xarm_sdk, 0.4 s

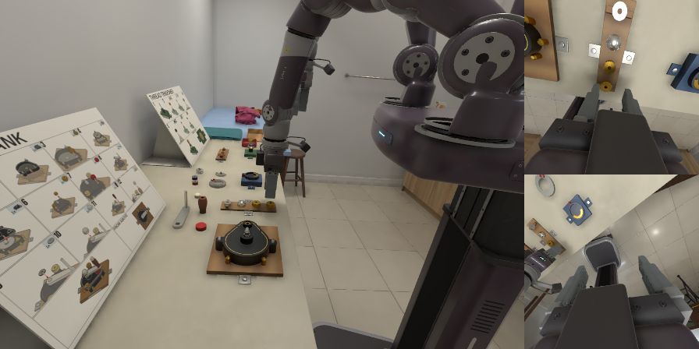R 366 -241 258, 0 0 -100, -16 -99 0, 94. L 396 -9 57, 1 0 -100, 27 -96 1, 43. Base. Camera 273 661 387, 20 -90 -38, -97 -24 7
right.set_servo_cartesian([366.2, -241.1, 257.8, 180.0, 0.0, -9.5])
right.set_gripper_position(850)
left.set_servo_cartesian([395.6, -9.4, 57.2, 179.7, -0.3, 15.6])
left.set_gripper_position(387)
base.move(0.0, 0.0, 0.0)

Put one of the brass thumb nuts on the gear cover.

right.set_servo_cartesian([366.2, -241.0, 257.8, 180.0, 0.0, -9.5])
left.set_servo_cartesian([388.2, -0.9, 23.2, 179.7, -0.3, 15.1])
base.move(0.2, -0.1, 0.0)
